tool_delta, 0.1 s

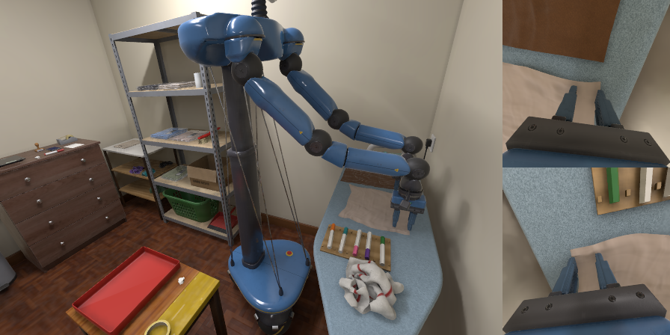R 509 569 666, 0 100 0, -87 0 50, 35. L 635 570 879, 1 100 0, 87 -1 -50, 36. Base. Camera 1476, -3 41 91, 100 8 0

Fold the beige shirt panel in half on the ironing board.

R500500502500500500500 L500500501 B500500500
